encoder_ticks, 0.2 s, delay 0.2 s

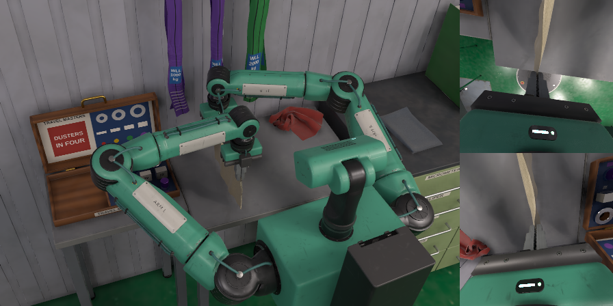R joints 111 5 -99 71 -69 91 -111, 623 62 138, 0 -1 -100, 7 100 -1, 3. L joints 115 32 -92 120 114 -89 83, 427 74 139, -1 0 -100, -8 -100 0, 2. Torso joints 461. Base. Camera -528 555 1282, 65 -30 -70, -40 -92 3
3308,2103,923,2861,1268,3080,782,3,3352,2406,1002,3409,3343,1031,2992,2,461,0,0,2048

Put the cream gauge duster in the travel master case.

3283,2159,924,2928,1246,3035,793,6,3336,2352,977,3402,3313,1041,3030,6,461,0,0,2048
